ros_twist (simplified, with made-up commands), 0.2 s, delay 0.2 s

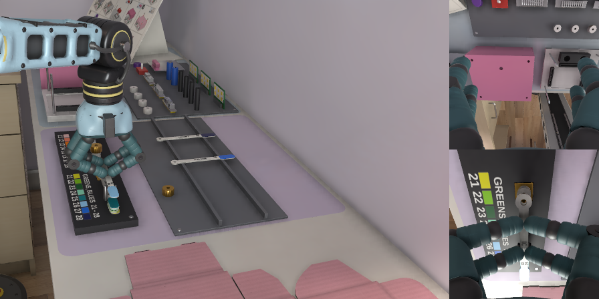R 366 -325 814, 0 0 -100, 100 -1 0, 0, tips 19 -8 109, 19 8 109, -19 8 109, -19 -8 109. L 498 246 1023, 0 0 -100, 0 -100 0, 112, tips 19 66 131, 19 -66 131, -19 -66 131, -19 66 131. Base. Camera 243 -1046 1216, 38 82 -43, 92 -38 8

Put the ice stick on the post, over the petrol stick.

right_twist: {linear: {x: 0.001, y: -0.001, z: -0.028}, angular: {x: 0.00, y: 0.00, z: 0.00}}
right_gripper: {position: 0.000}
right_thumb: {thumb_x: 0.000, thumb_y: 0.000, thumb_z: 0.000}
right_index: {index_x: 0.000, index_y: 0.000, index_z: 0.000}
right_middle: {middle_x: 0.000, middle_y: 0.000, middle_z: 0.000}
right_ring: {ring_x: 0.000, ring_y: 0.000, ring_z: 0.000}
left_twist: {linear: {x: 0.000, y: 0.000, z: 0.000}, angular: {x: 0.00, y: 0.00, z: 0.00}}
left_gripper: {position: 0.112}
left_thumb: {thumb_x: 0.000, thumb_y: 0.000, thumb_z: 0.000}
left_index: {index_x: 0.000, index_y: 0.000, index_z: 0.000}
left_middle: {middle_x: 0.000, middle_y: 0.000, middle_z: 0.000}
left_ring: {ring_x: 0.000, ring_y: 0.000, ring_z: 0.000}
cmd_vel: {linear: {x: 0.000, y: 0.000}, angular: {z: 0.00}}
